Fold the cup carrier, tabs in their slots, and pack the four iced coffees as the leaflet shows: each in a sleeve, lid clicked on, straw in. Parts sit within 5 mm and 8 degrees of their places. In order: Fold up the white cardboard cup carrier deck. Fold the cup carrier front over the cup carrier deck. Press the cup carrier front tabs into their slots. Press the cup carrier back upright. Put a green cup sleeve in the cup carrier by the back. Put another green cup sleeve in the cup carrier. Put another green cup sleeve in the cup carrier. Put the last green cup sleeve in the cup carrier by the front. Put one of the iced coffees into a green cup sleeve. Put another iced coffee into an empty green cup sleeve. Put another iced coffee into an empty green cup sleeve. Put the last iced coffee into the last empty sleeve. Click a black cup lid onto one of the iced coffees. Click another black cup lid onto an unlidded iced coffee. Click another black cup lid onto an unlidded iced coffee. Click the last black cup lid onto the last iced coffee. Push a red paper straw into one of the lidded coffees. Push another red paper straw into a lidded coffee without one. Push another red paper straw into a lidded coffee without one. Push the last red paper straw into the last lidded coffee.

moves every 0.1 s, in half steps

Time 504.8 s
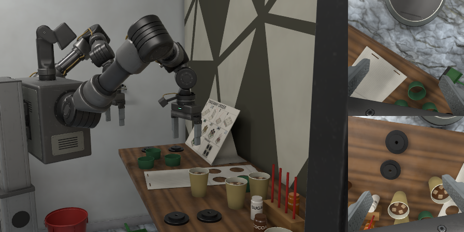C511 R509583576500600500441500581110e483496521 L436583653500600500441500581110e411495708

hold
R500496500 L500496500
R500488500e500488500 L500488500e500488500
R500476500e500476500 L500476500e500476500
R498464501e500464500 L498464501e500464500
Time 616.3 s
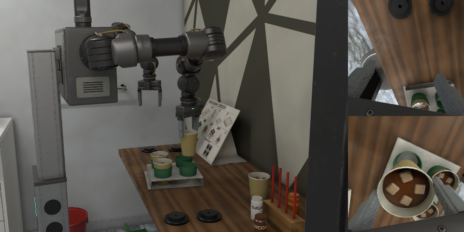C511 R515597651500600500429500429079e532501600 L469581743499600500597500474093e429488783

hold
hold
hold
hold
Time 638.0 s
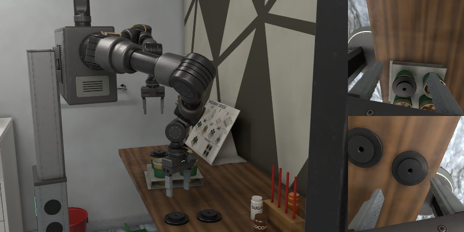C511 R500628564500600500429500429073e511523513 L474584713500600500600500500070e457490766

R487560487 L478484611e398474571
R494532494 L478490611e396494568
L479494605e405502555
L482498587
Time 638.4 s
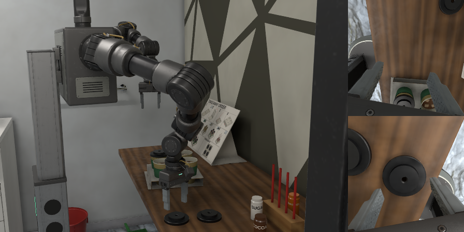C511 R499636562500600500429500429073e509528513 L470582735500600500600500500070e437488779

L487500562
L494500532
hold
hold
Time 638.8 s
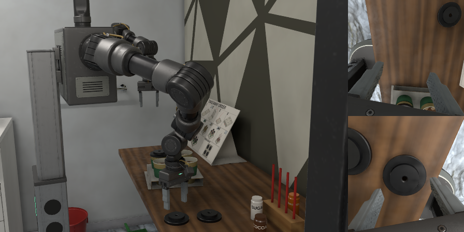C511 R499636562500600500429500429073e509527513 L468582744500600500600500500070e429489783

hold
hold
hold
hold
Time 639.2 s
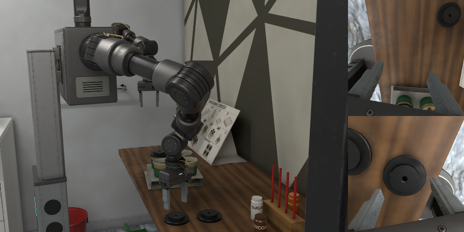C511 R499636562500600500429500429073e509527513 L468582744500600500600500500070e429489783

R499500503
hold
hold
hold
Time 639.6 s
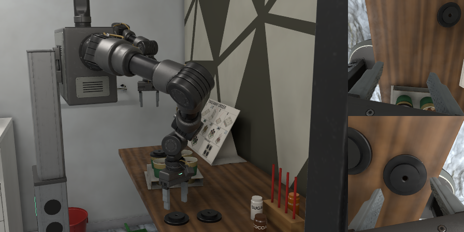C511 R499636562500600500429500429073e510528513 L468582744500600500600500500070e429489783

R502514499
R502530499
R502540499
R503540501
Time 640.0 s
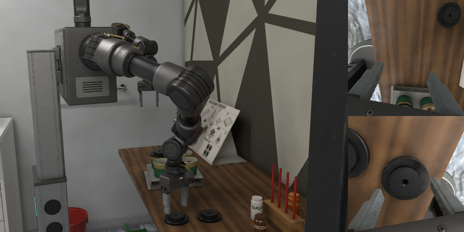C511 R499641562500600500429500429073e510531514 L468582744500600500600500500070e429489783

R503536501
R500528500
R500516500
hold
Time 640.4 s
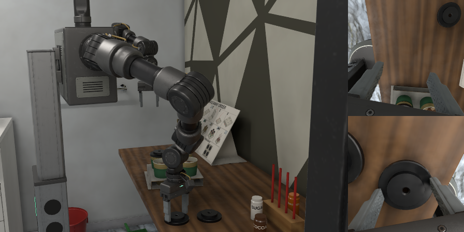C511 R499647562500600500429500429073e510534516 L468582744500600500600500500070e429489783

hold
R500500500500500500470
hold
hold
hold
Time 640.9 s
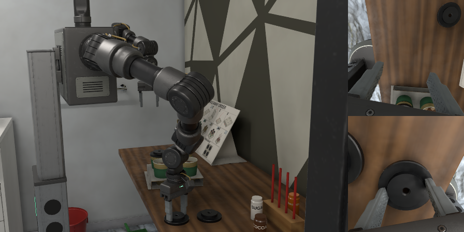C511 R499647562500600500429500429059e510534516 L468582744500600500600500500070e429489783

hold
hold
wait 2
R501472502
R501442506
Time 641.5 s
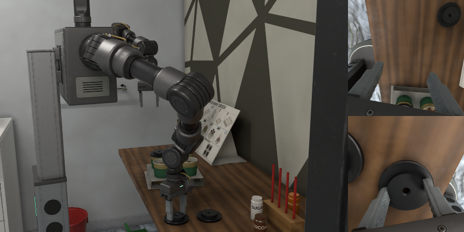C511 R499647562500600500429500429053e510533516 L468582744500600500600500500070e429489783

R502414522
R504406540
R509410563
R513422581e569466587
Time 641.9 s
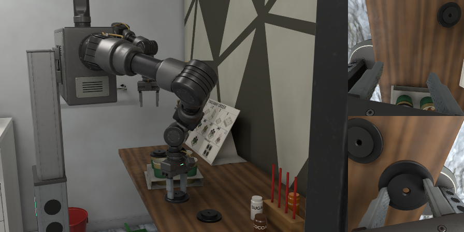C511 R500628569500600501429501429053e514526518 L468582743500600500600500500070e429489783

R516434596
R518446604
R517458610
R516466613
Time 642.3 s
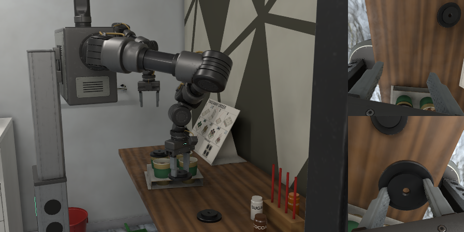C511 R504616590500600500429500429053e528520541 L468582744500600500600500500070e429488783

R516474613
R517478614e528478624
R519482616
R517486614
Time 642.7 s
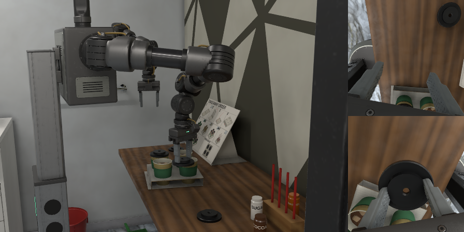C511 R507611613500600500429500429053e535516566 L468582744500600500600500500070e429489783

R517488614
R516490615
R516494615
R517496610
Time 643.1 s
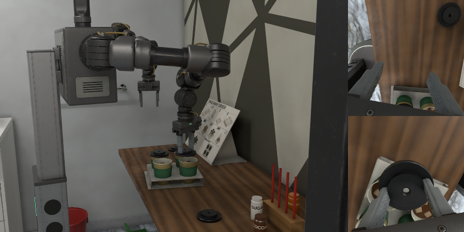C511 R511610636500600500429499429053e534515587 L468582744500600500600500500070e429489783

R515498595
R510498569e486496563
R506500536e492492533
Re497496511
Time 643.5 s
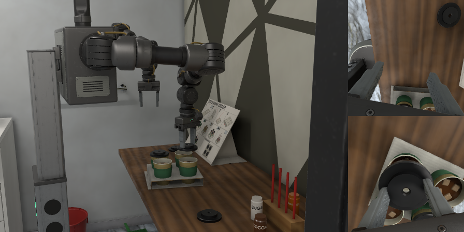C511 R513609652500600500429500429053e532514600 L468582744500600500600500500070e429488783

hold
hold
hold
hold
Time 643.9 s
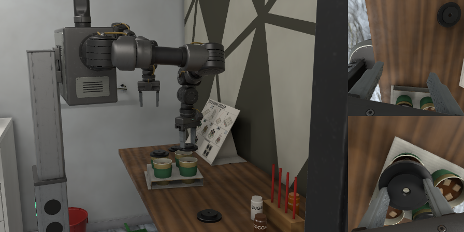C511 R513609651500600500429500429053e532515600 L468582744500600500600500500070e429489783

R499524498
R500546496
R501556494
R503546498
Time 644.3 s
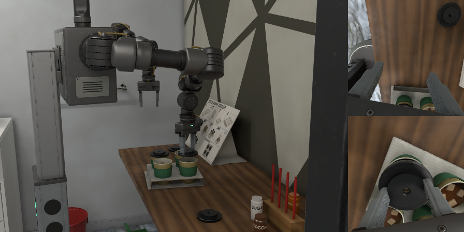C511 R513616651500600500429500429053e531520600 L468582744500600500600500500070e429489783

R502534499
R500524500
R498518501
R497516499
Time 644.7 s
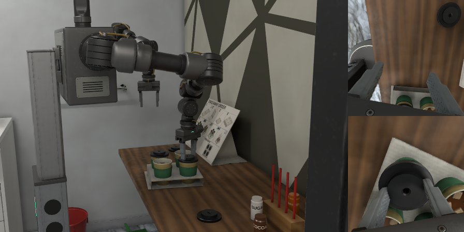C511 R514622651500600500429500429053e530524600 L468582744500600500600500500070e429489783

R499510498
hold
hold
R500500500
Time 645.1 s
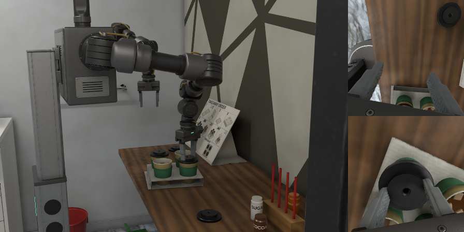C511 R514623651500600500429500429053e530525600 L468582744500600500600500500070e429489783

hold
hold
hold
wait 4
R500500500500500500517
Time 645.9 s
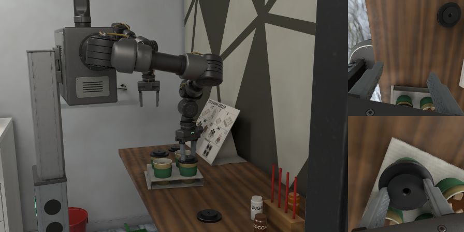C511 R514623651500600500429500429053e530525600 L468582744500600500600500500070e429489783

hold
hold
hold
R499496498
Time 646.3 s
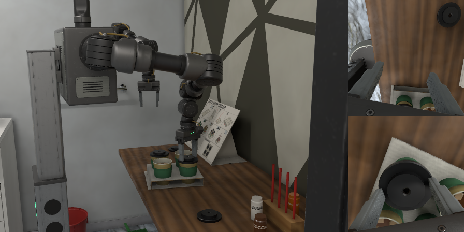C511 R514623651500600500429500429070e530525600 L468582744500600500600500500070e429489783

R499482498
R502468492
R505466466
R510474437500500500504
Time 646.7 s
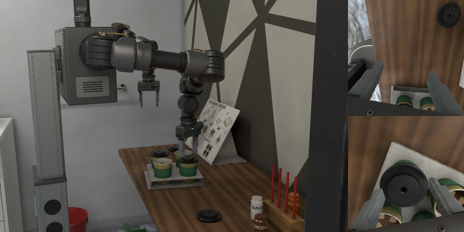C511 R514617647500600500429500429070e532521597 L468582744500600500600500500070e429489783

R515486410
R518494394
R520498388e509488395
R517500388498500501500e504486394
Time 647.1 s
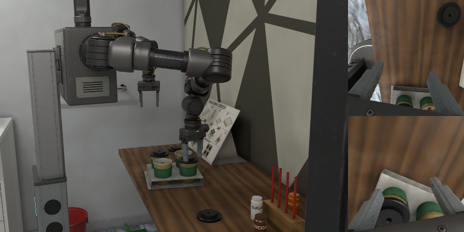C511 R518616626500600500429500429074e535519578 L468582743500600500600500500070e429489783

R518502390
R517506388
R517508388
R518512385
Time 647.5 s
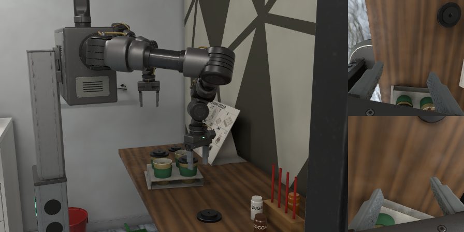C511 R521617606500600500429500429074e533518554 L468582744500600500600500500070e429489783

R518516390
R518520390e461500397
R518526394e459496405
R518536397
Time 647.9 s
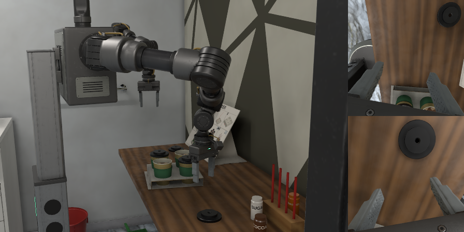C511 R525622581500600500429500429074e525518533 L468582744500600500600500500070e429489783

R516552405
R513564419
R508564445
R504554472
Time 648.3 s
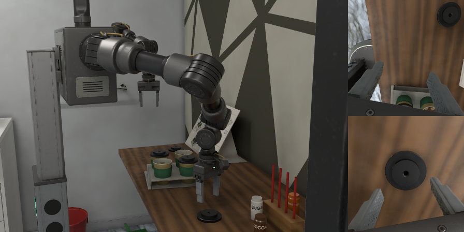C511 R527634567499600500429499429074e518522522 L468582743500600500600500500070e429488783

R502532492
hold
hold
hold
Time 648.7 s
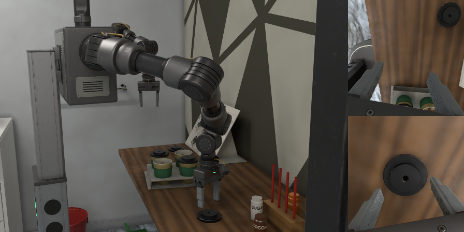C511 R527637566500600500429499429074e518525523 L468582744500600500600500500070e429488783

hold
hold
R501522502
R503542501502500499500
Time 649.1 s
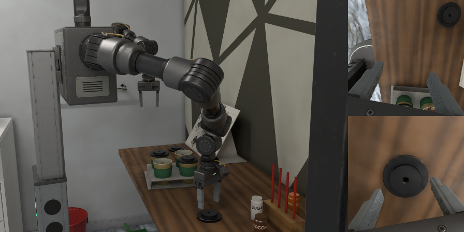C511 R527638566500600500429500429074e518525523 L468582744500600500600500500070e429488783

R502552499
R502544499
R500528500
R500510500
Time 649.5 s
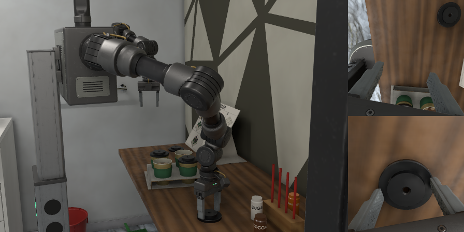C511 R528647566500600500429500429074e518531526 L468582744500600500600500500070e429488783

hold
R500498500500500500470
hold
hold
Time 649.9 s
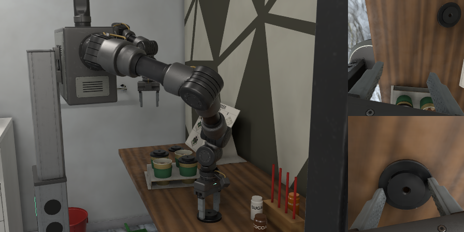C511 R528647566500600500429500429060e518531525 L468582744500600500600500500070e429488783

hold
hold
hold
hold
hold
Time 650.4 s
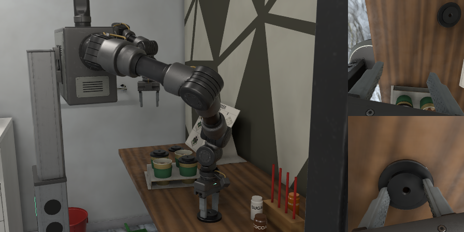C511 R528647566500600500429500429052e518531525 L468582744500600500600500500070e429488783

hold
hold
R499500498
hold
hold
R500500500
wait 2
R500472500e504478495
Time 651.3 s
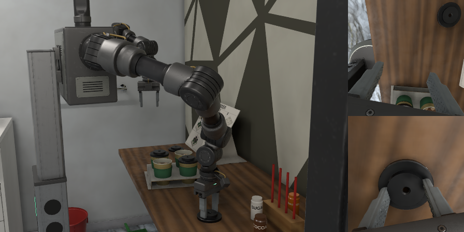C511 R528647566500600500429500429052e518531525 L468582744500600500600500500070e429488783

R498442504
R491414520
R480406539
R469406560
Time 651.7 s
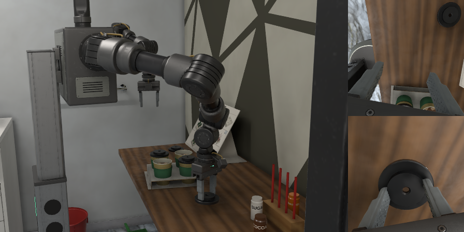C511 R525630571501600501429501429052e518523523 L468582744500600500600500500070e429489783

R461420574
R457436589e544474574
R452448596
R448458601
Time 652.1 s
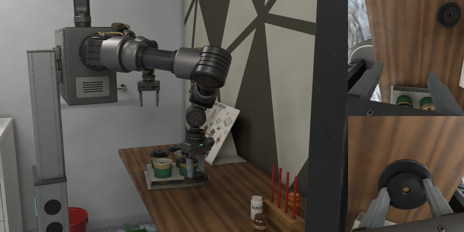C511 R516617589500600500429501429052e526517535 L468582744500600500600500500070e429489783

R446466602
R448474601
R446478602
R446484602e521494643
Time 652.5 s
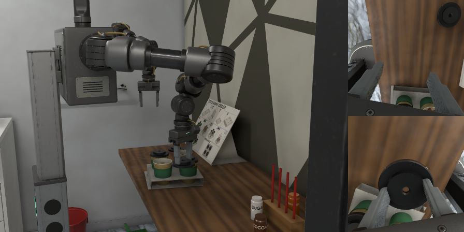C511 R505612610500600500429500429052e534517559 L468582744500600500600500500070e429489783

R446486605
R447488607
R446490605e488488642
R446494602e476480643
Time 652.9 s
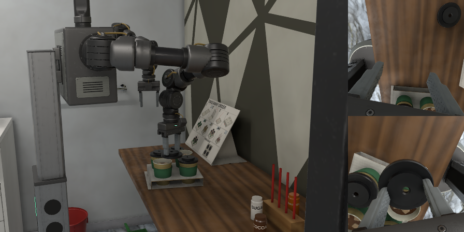C511 R495610631500600500429500429052e534515589 L468582744500600500600500500070e429489783

R449496598e469484628
R456498584
R467498563
R482500532
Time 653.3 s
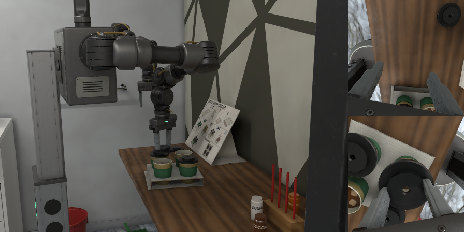C511 R487609646500600500429500429052e528514611 L468582744500600500600500500070e429489783

hold
hold
hold
hold
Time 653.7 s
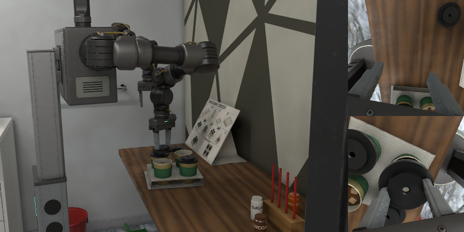C511 R486609647500600500429500429052e528514612 L468582744500600500600500500070e429489783

R498522501
R498546501
R498554501
R500546500
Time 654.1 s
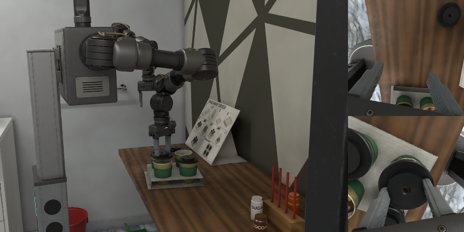C511 R486616648500600500429500429052e527520612 L468582744500600500600500500070e429489783

R499534498500500500500
R499526498
R500518500
R500516500
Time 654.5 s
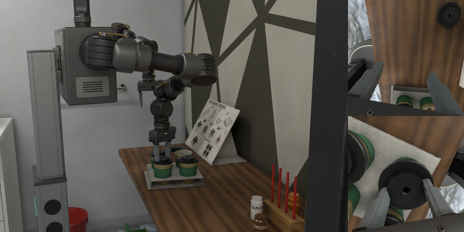C511 R486623648500600500429500429052e526525612 L468582744500600500600500500070e429489783

R500510500
hold
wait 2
R500500500
hold
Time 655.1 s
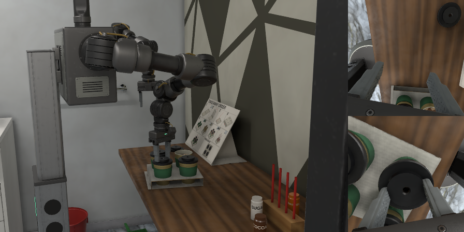C511 R486623648500600500429500429052e526526612 L468582744500600500600500500070e429489783

hold
hold
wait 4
R500500500500500500518
hold
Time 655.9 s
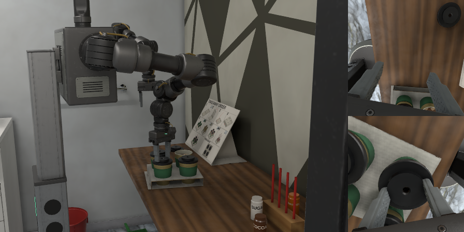C511 R486623648500600500429500429052e526526612 L468582744500600500600500500070e429489783

hold
hold
hold
hold
R499494498 L505502504500500500504
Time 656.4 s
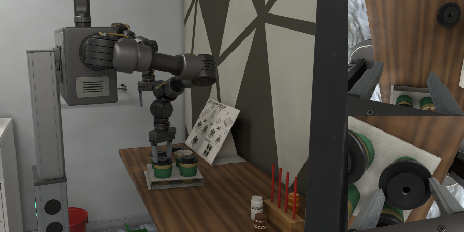C511 R486623648500600500429500429070e526526612 L468582744500600500600500500070e429489783

R501474497 L522512519
R502448496 L541526538
R511420491 L558542555
R516402480e515408483 L568556566
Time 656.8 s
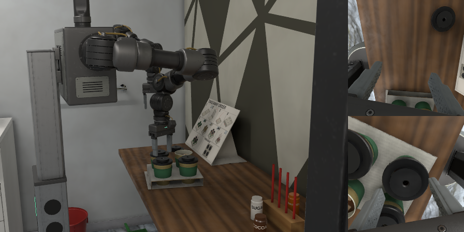C511 R486613647500600500429500429070e528518611 L476587750500600500600500500074e431492783

R529400463e516382469 L569568565
R537406446498500501500e517386444 L565578563
R546420431e520412415 L561584559
R553436422e518436394 L556590552
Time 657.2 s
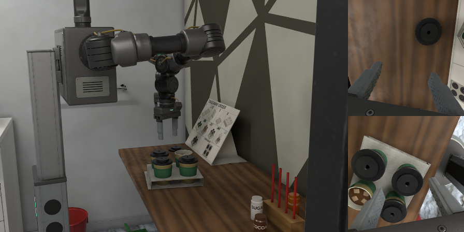C511 R492596639500600500429500429070e532497600 L487600762499600500600501500074e439501780

R560448415 L552596545
R563458413 L545602542
R564468410 L540606537
R566472409 L535606533e546576457
